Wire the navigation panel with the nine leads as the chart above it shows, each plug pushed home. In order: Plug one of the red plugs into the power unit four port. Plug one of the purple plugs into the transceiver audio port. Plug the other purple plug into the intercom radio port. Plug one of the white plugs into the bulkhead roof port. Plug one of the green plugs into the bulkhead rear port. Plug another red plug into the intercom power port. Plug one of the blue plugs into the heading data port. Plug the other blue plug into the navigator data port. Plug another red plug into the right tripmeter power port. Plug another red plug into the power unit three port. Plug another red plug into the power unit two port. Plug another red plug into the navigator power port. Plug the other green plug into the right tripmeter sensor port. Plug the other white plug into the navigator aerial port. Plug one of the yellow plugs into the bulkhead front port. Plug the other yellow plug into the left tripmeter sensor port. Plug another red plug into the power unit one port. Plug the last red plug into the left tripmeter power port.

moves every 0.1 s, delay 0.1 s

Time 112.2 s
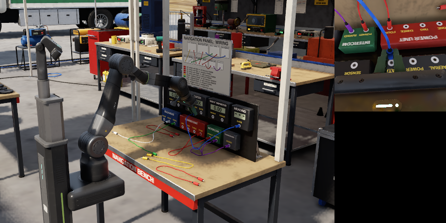C516 R539672830542585531440500580012e439587770

R500500500500500499500
hold
hold
hold
hold
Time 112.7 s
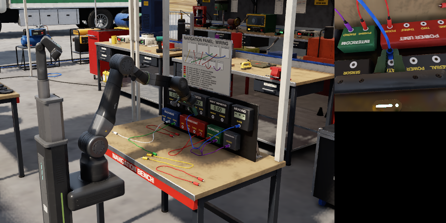C516 R539672831542585531440500580012e439588771

hold
hold
hold
hold
R502498502
R505498504
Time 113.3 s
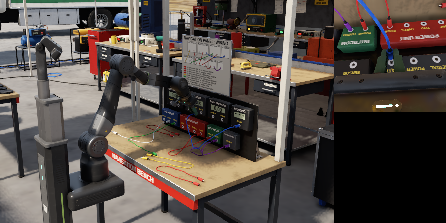C516 R539672831542585531440500580012e440588771

R507499505
R507500505
R508499506
R510499507
R511499508
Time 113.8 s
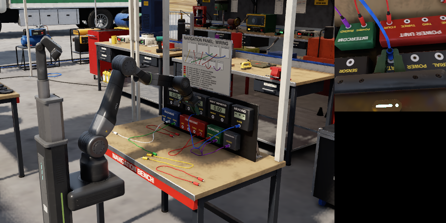C516 R543672833542585531440500580012e443590773

R510499508
R509499507
R507499505
hold
hold
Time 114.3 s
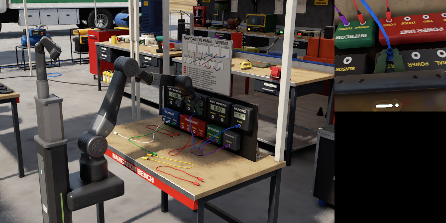C516 R545672835541586530440500580012e445592775

R503499502
R500499500502500498516
R499499500
hold
hold
hold
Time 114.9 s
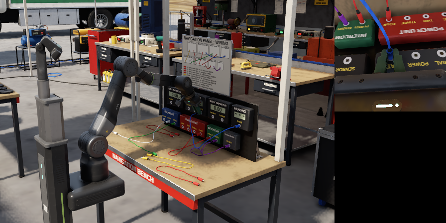C516 R545672835542585531440500580013e444591774

hold
R498498498
R496494497
R493490494
R487486486500502500500
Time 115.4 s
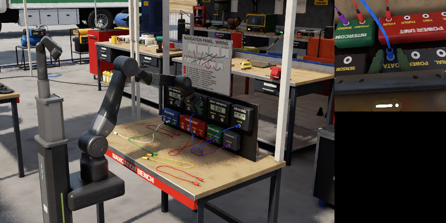C516 R545671835542585531440500580028e443590774

R481484477500505500500
R477487465500509500500
R477495455500513500500
R483504447499515500500
R489511443499516501500
